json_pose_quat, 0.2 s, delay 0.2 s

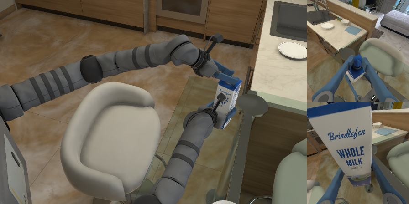R 860 99 82, 80 44 -40, 48 -88 0, 66. L 855 97 244, 80 -16 -58, -20 -98 -1, 26. Camera 269 -508 888, 30 65 -70, 91 -41 1
{"right": {"position": [0.860, 0.099, 0.082], "rotation": [0.138, -0.810, -0.208, -0.530], "gripper": 0.066}, "left": {"position": [0.855, 0.097, 0.244], "rotation": [0.044, 0.883, -0.091, 0.459], "gripper": 0.026}}

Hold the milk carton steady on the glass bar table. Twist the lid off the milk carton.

{"right": {"position": [0.860, 0.100, 0.082], "rotation": [0.136, -0.812, -0.210, -0.527], "gripper": 0.057}, "left": {"position": [0.855, 0.095, 0.243], "rotation": [-0.087, 0.872, 0.170, 0.450], "gripper": 0.000}}
